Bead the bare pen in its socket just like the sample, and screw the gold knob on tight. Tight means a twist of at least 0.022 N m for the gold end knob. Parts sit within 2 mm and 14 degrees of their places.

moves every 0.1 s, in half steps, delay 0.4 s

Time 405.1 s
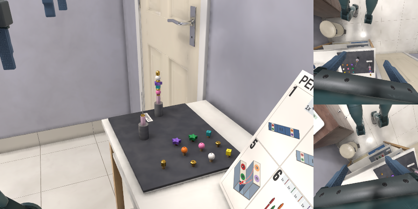C525 R429537364501600501494499600110e420494290 L437519432501600499493501600110e394479493

hold
B504502504
B515506515
B529511529
B542517542
B549520549
B551521551
B549520549
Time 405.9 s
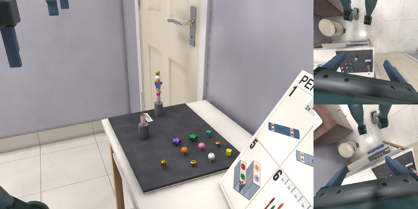C525 R433536368501600501491499600110e425494293 L439519436501600500490500600110e395479495

B542518542
B530513531
B515506517
hold
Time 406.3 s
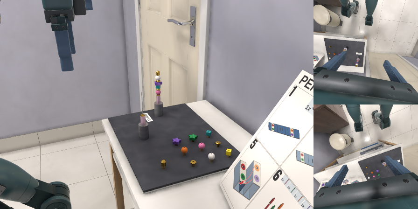C525 R455537393500600501476499597110e456494315 L451520461501600500476501597110e398479511

hold
hold
hold
hold
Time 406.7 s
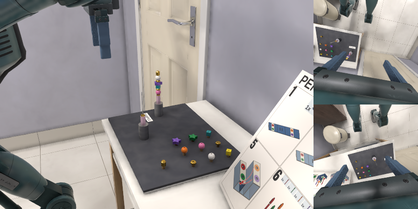C525 R466537408500600500468500595110e476494334 L456520476501600499468501595110e399479523

hold
R516514499500500500460
R536532500500498500460
R557548501500498500460
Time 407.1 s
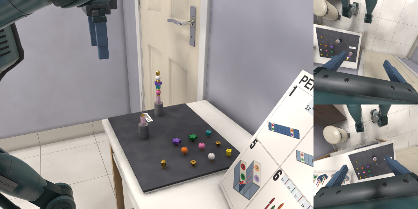C525 R465537407500600501468499595110e476494333 L455519474501600500468501595110e399479523

R572560502500498500460
R579568503500498500460
R581570502500498500460
R581568502500498500460e510534507
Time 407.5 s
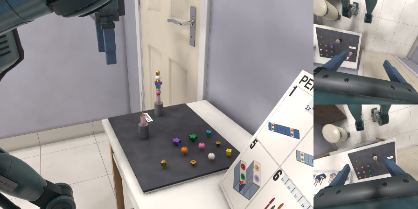C525 R470541407500600501468499595092e476496333 L455519474501600500468501595110e399479523

R584570501e509526513
R583570503e510530516
R581570502499498497500
R579572503
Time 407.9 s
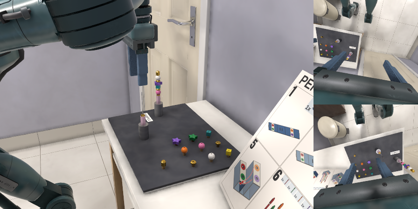C525 R488556407499600500466499594056e479505333 L455519474501600500468501595110e399479523

R577574502
R570568503501498498500
R561562503
R543552503
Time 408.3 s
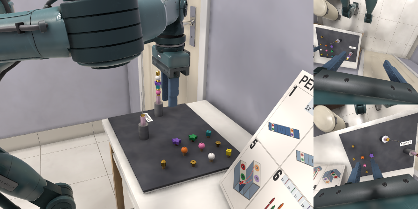C525 R506571407499600500465500594029e481512337 L455519474501600500468501595110e399478523

R528540502
R514520503
hold
hold
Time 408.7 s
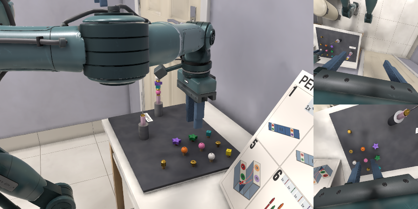C525 R520586408500600500465500594029e483520343 L455519474501600500468501595110e399479523

R500498500500500500500
R502502501
R504516502
R508534502
R508544502
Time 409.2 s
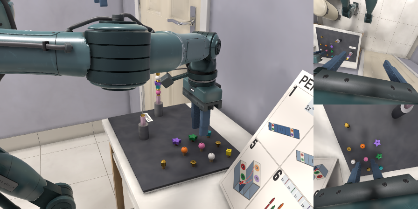C525 R523590408500600500465500594029e484523346 L455519474501600500468501595110e399479523

R505546503
R502540501
R500528500
R500514500
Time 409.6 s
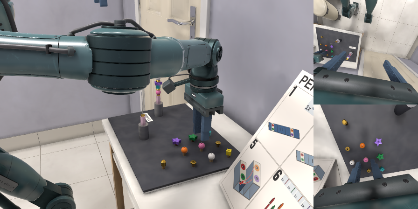C525 R524595408500600500465500594029e484525347 L455519474501600500468501595110e399479523

R500504500
hold
hold
hold
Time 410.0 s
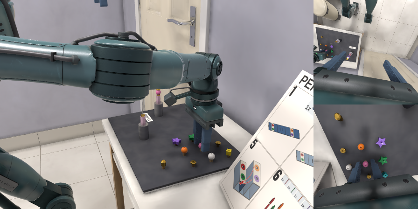C525 R525603408500600500465500594029e484529349 L455519474501600500468501595110e399479523

hold
R500500500500500500481
R501500498
hold
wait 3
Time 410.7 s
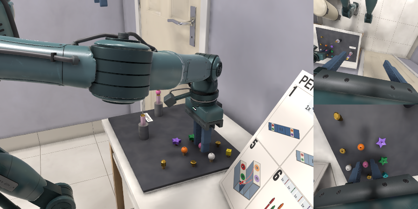C525 R525603408500600500465500594027e484530349 L455519474501600500468501595110e399479523

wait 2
R500492500
R500478500
R496458503
R485438508
R471426515
R453424524
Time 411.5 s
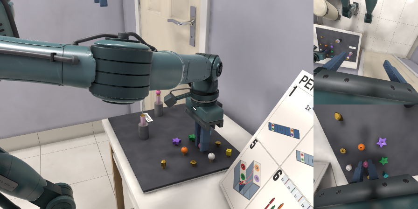C525 R525602408500600500465500594015e484529349 L455519474501600500468501595110e399479523

R439428530e498454495
R435428533e499458502
R433430532e498466504
R432432534e498466513
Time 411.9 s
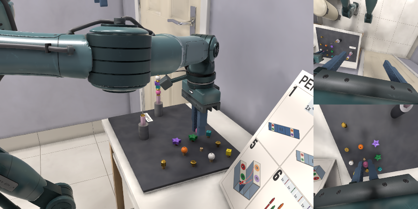C525 R522590410500600500465500594015e484523346 L455519474501600500468501595110e399479523

R430446535e498470517
R423462538e498474521
R430480535
R447494525
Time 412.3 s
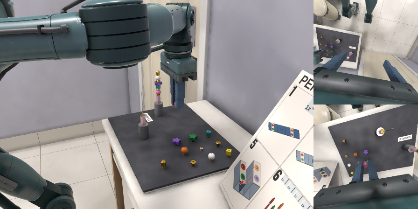C525 R507574417501600500465500594015e484515346 L455519474501600500468501595110e399478523

R468500515502502501500
R488502507
R497502501
hold
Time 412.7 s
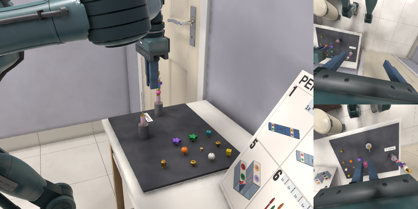C525 R493565424501600500464500593015e483509351 L455519474501600500468501595110e399479523

hold
R496506498
R491514496
R494516495
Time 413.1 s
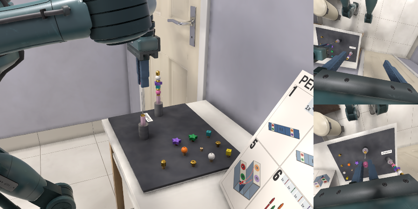C525 R487565427500600500465500594015e483509352 L455519474501600500468501595110e399479523

R496516498
R498516499
R500518500
R500530500
R500546500
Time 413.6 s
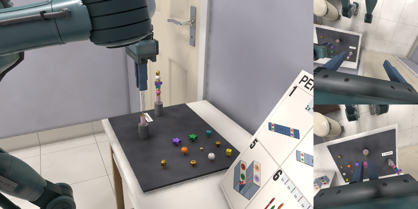C525 R486567426500600500465500594015e483510351 L455519474501600500468501595110e399479523

R500556500
R498556499
R500546500
R500532500
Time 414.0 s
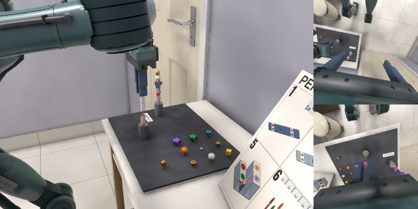C525 R486571426500600500465500594015e484512351 L455519474501600500468501595110e399479523

R500516500
R500504500
hold
hold
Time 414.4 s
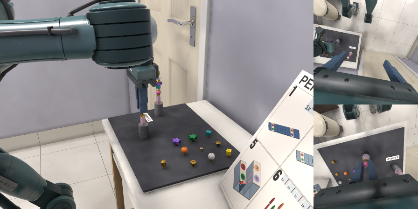C525 R486584426500600500465500594015e484518352 L455519474501600500468501595110e399479523

R500500500500500500512
hold
hold
hold
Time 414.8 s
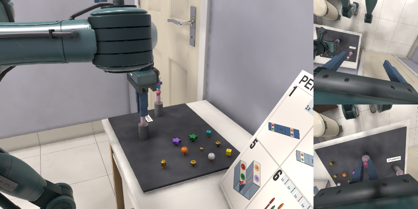C525 R486586426500600500465500594015e484519352 L455519474501600500468501595110e399479523

hold
hold
hold
hold
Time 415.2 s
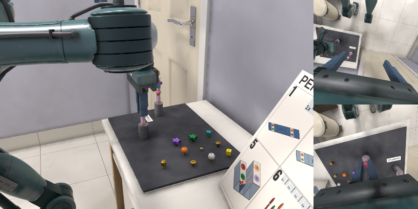C525 R486586426500600500465500594015e484519352 L455519474501600500468501595110e399479523

R505496503
R519488507
R537486511
R552488512
R568496502
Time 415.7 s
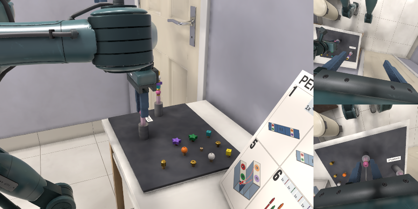C525 R486586426500600500465500594027e484519352 L455519474501600500468501595110e399479523

R586508484
R595518469
R599522462
R597522461
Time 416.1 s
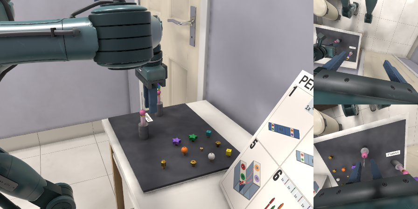C525 R493583428500600500465500594027e484519354 L455519474501600500468501595110e399479523

R597522461
R588526465
R577534471
R554542480498498499500
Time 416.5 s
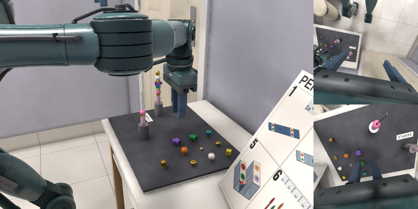C525 R513586422500600500465499594027e484521354 L455519474501600500468501595110e399479523

R528548489
R510546498
R502538501
R500524500
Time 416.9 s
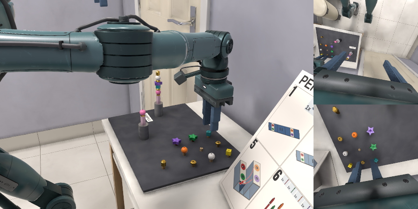C525 R533592414499600501465499594027e484526358 L455519474501600500468501595110e399479523

R500512500
hold
hold
hold
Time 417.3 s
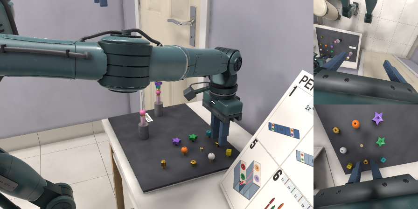C525 R537601413499600500465500594027e483532363 L455519474501600500468501595110e399479523

hold
R500500500500500500483
hold
hold
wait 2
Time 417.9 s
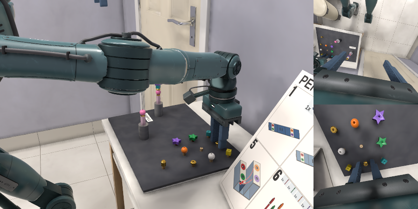C525 R537603413500600500465500594027e483532363 L455519474501600500468501595110e399479523

hold
R500492500500500500497
R500480500500500500497
R496462500500500500497
R485444504500502500497
R469432509500502500497
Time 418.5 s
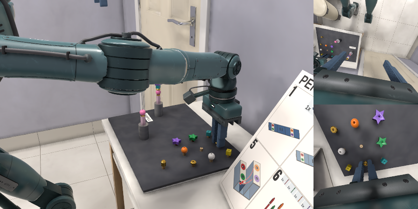C525 R537603413500600500465500594013e483532363 L455519474501600500468501595110e399479523

R446434516500500500497e504454464
R430440519500500500497
R424442519501500503497
R423442520501500503497
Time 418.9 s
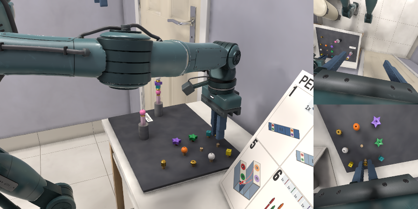C525 R535595413500600500465500594013e484528360 L455519474501600500468501595110e399479523

R423442520500500500497
R422444522500500500497
R422448522499500502497
R420458523499500502497
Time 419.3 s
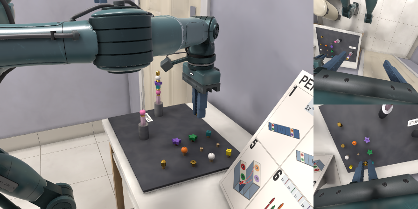C525 R521581417500600500465500594013e484519352 L455519474501600500468501595110e399479522

R418474522501500503497
R426488519501500503497
R446498514500500500497
R469502509500500500497
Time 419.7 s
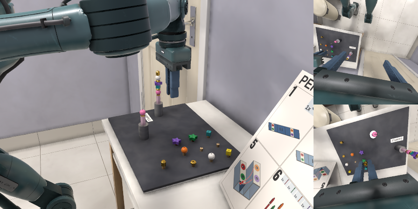C525 R506570421501600500465500594013e483512350 L455519474501600500468501595110e399479522

R487502505499500502497
R497500501499500502497
R503500499500500500497
R503500499500500500497
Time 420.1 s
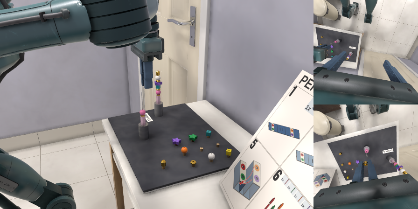C525 R489565426500600500465500594013e483510351 L455519474501600500468501595110e399479522

R500500500500500500497
R498502499500500500497
R496508498500500500497
R495514497500500500497
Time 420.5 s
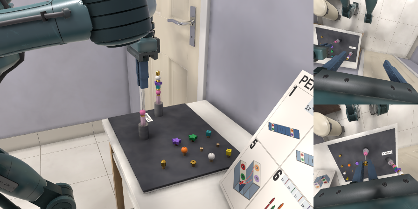C525 R487566426500600500465500594013e483510352 L455519474501600500468501595110e399479522

R496516498500500500497
R498516499500500500497
R500520500502500501497
R500528500502500501497
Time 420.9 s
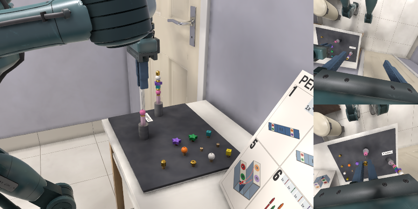C525 R487566426500600500465500594013e483510352 L455519474501600500468501595110e399479522

R500542500500500500505e502510505
R499552502e503518504
R499548502
R500534500
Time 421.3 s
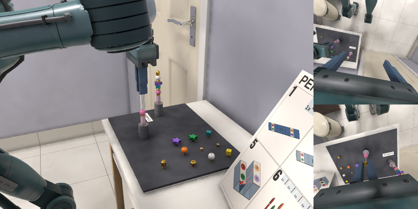C525 R486570426500600500465500594013e484512351 L455519475501600500468501595110e399479522

R500518500
hold
hold
hold
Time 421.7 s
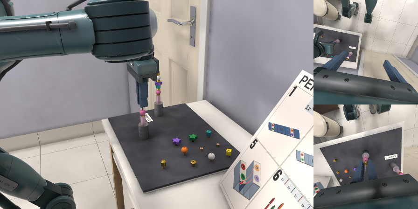C525 R486579426500600500465500594013e484516352 L455519475501600500468501595110e399478523

hold
R500500500500500500519
hold
hold
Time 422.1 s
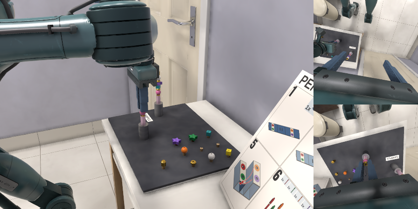C525 R486583426500600500465500594013e484517352 L455519474501600500468501595110e399479523

hold
R503498499
R512492503
R524486510
R538486514
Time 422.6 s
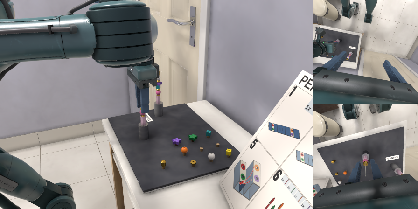C525 R486583426500600500465500594032e484517352 L455519474501600500468501595110e399479523

R551492514
R568506507
R586518498
R594526490
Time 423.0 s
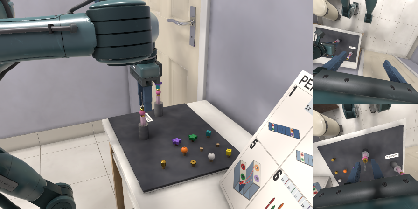C525 R489581427500600500465500594032e484517353 L455519474501600500468501595110e399479523

R595530488
R596532487
R593532488499498497500
R576540490
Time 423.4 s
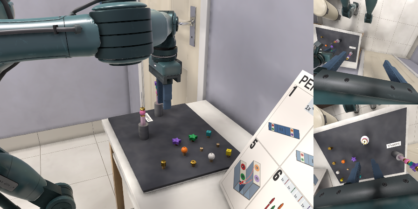C525 R501581428499600500465500594032e484518357 L455519475501600500468501595110e399479523

R555548493
R531550495
R512546499
R504538502
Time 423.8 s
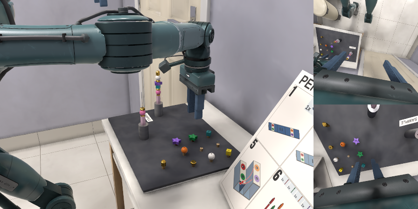C525 R524588425499600500465500594032e484524364 L455519474501600500468501595110e399479523

R502528501
R502516501
hold
hold
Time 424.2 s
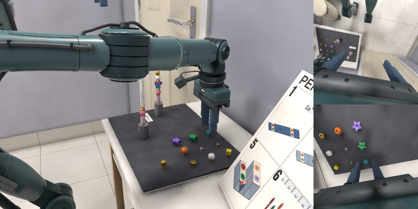C525 R532599424500600500465500594032e482530370 L455519474501600500468501595110e399479523

hold
hold
hold
R499498497
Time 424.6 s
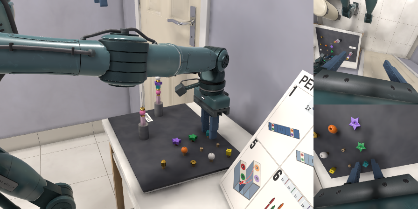C525 R532603424500600500465500594032e482532372 L455519474501600500468501595110e399479523

hold
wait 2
R499500502500500500481
R498500504
hold
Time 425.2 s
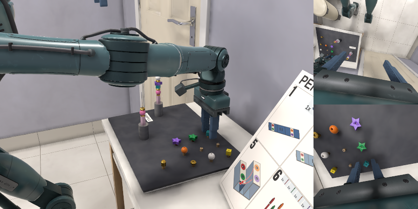C525 R532603424500600500465500594032e482532371 L455519474501600500468501595110e399479523

R500498500
R500486500
R498468499
R487446500
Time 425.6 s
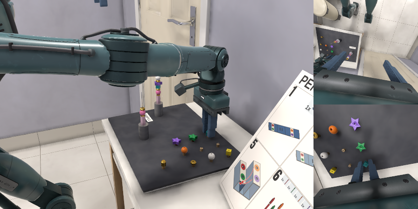C525 R532602424500600500465500594017e482532371 L455519474501600500468501595110e399479523

R472428502
R450424502
R430428501
R423430502e501450456
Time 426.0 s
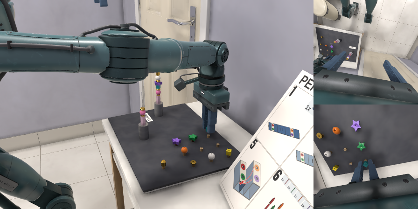C525 R532599424500600500465500594016e482530370 L455519475501600500468501595110e399479523

R421432502
R420434503
R418438504
R411452503
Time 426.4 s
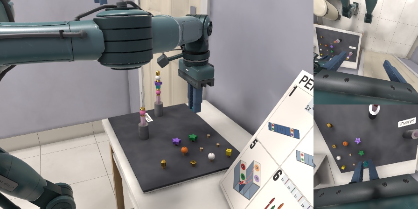C525 R519581425501600500465500594016e484521360 L455519474501600500468501595110e399479523

R411470503
R428488502501502503500
R450498502
R474502503
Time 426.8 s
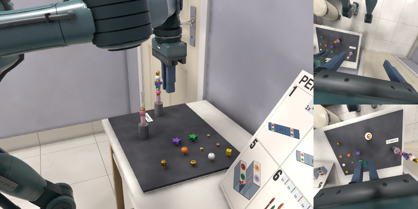C525 R502567426501600500465500594016e484511354 L455519474501600500468501595110e399479523

hold
hold
hold
hold
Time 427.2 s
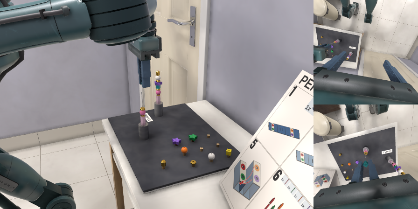C525 R488565426500600500466500594016e483509352 L455519474501600500468501595110e399479523

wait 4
R495508497
R490514497
R495516497
R498516499
R498518499
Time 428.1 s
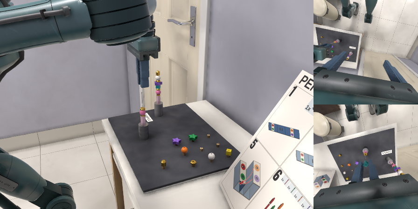C525 R487565426500600500465500594016e483509352 L455519474501600500468501595110e399479523

R498522499
R500536500
R500546500
R500544500500498500500
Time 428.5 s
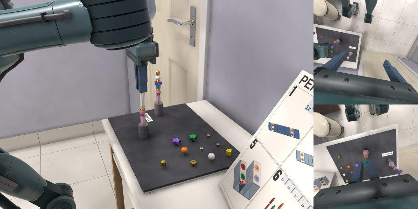C525 R486569426500600500465500594016e483510351 L455519474501600500468501595110e399479523

R500532500
R500518500
hold
hold
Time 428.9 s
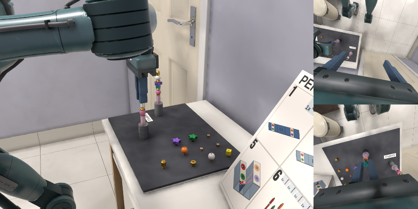C525 R486577426500600500465500594016e484514352 L455519474501600500468501595110e399479523

hold
R500500500500500500521
hold
hold
hold
